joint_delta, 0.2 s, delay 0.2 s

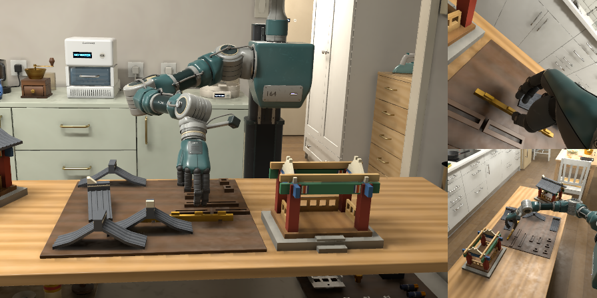R joints 59 57 -60 91 54 -63 33, 629 -295 68, -1 -1 -100, 100 0 -1, 23, tips 15 28 125, 24 66 125, 6 65 125, -10 40 66, -21 39 60. Torso joints 642. Base. Camera 1744 -375 480, -96 12 -25, 11 99 3

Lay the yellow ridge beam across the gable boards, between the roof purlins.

R486498500494495518503501t500500500i499500501m500500500r500500500l500500500 B500500500
